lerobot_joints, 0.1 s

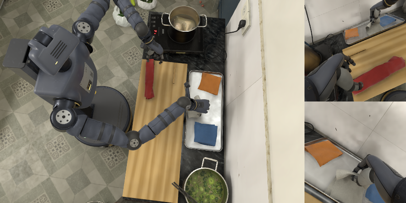R joints 69 12 -67 62 39 -56 50, 738 -15 819, 12 19 -97, 99 6 13, 0, tips 14 37 125, 16 52 126, 6 45 63, -10 43 56, -22 41 51. L joints 69 77 -76 130 67 -57 65, 439 228 847, -13 -34 -93, -99 1 13, 39, tips 15 -10 124, 15 -84 125, 6 -44 74, -10 -40 66, -21 -39 60. Torso joints 581. Base. Camera 473 -404 2007, -2 31 -95, 100 9 1
{"right_j1.pos": 69.2, "right_j2.pos": 12.2, "right_j3.pos": -67.4, "right_j4.pos": 61.8, "right_j5.pos": 38.7, "right_j6.pos": -56.0, "right_j7.pos": 50.2, "right_grip.pos": 0, "right_thumb_x.pos": 14.2, "right_thumb_y.pos": 37.1, "right_thumb_z.pos": 124.6, "right_index_x.pos": 16.5, "right_index_y.pos": 52.0, "right_index_z.pos": 125.8, "right_middle_x.pos": 6.4, "right_middle_y.pos": 45.1, "right_middle_z.pos": 62.6, "right_ring_x.pos": -9.9, "right_ring_y.pos": 42.5, "right_ring_z.pos": 55.7, "right_little_x.pos": -21.7, "right_little_y.pos": 41.4, "right_little_z.pos": 50.8, "left_j1.pos": 68.8, "left_j2.pos": 77.3, "left_j3.pos": -76.0, "left_j4.pos": 130.3, "left_j5.pos": 66.7, "left_j6.pos": -56.7, "left_j7.pos": 64.5, "left_grip.pos": 41, "left_thumb_x.pos": 14.6, "left_thumb_y.pos": -9.6, "left_thumb_z.pos": 124.2, "left_index_x.pos": 15.2, "left_index_y.pos": -84.1, "left_index_z.pos": 125.1, "left_middle_x.pos": 6.4, "left_middle_y.pos": -43.9, "left_middle_z.pos": 73.9, "left_ring_x.pos": -10.1, "left_ring_y.pos": -40.3, "left_ring_z.pos": 66.2, "left_little_x.pos": -21.2, "left_little_y.pos": -38.8, "left_little_z.pos": 59.7, "t1.pos": 580.9, "forward.pos": 0.0, "left.pos": 0.0, "turn_left.pos": 0.0}

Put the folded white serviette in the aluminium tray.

{"right_j1.pos": 69.0, "right_j2.pos": 10.6, "right_j3.pos": -67.3, "right_j4.pos": 57.7, "right_j5.pos": 37.8, "right_j6.pos": -52.4, "right_j7.pos": 49.0, "right_grip.pos": 0, "right_thumb_x.pos": 16.2, "right_thumb_y.pos": 48.1, "right_thumb_z.pos": 121.1, "right_index_x.pos": 18.2, "right_index_y.pos": 41.5, "right_index_z.pos": 122.1, "right_middle_x.pos": 6.4, "right_middle_y.pos": 44.3, "right_middle_z.pos": 63.2, "right_ring_x.pos": -10.4, "right_ring_y.pos": 42.1, "right_ring_z.pos": 56.1, "right_little_x.pos": -21.0, "right_little_y.pos": 40.5, "right_little_z.pos": 51.7, "left_j1.pos": 68.8, "left_j2.pos": 77.3, "left_j3.pos": -76.0, "left_j4.pos": 130.3, "left_j5.pos": 66.7, "left_j6.pos": -56.7, "left_j7.pos": 64.5, "left_grip.pos": 41, "left_thumb_x.pos": 14.7, "left_thumb_y.pos": -10.2, "left_thumb_z.pos": 124.2, "left_index_x.pos": 14.8, "left_index_y.pos": -83.7, "left_index_z.pos": 125.2, "left_middle_x.pos": 6.3, "left_middle_y.pos": -43.7, "left_middle_z.pos": 74.3, "left_ring_x.pos": -10.2, "left_ring_y.pos": -40.3, "left_ring_z.pos": 66.2, "left_little_x.pos": -20.9, "left_little_y.pos": -38.7, "left_little_z.pos": 59.8, "t1.pos": 580.9, "forward.pos": 0.0, "left.pos": 0.0, "turn_left.pos": 0.0}
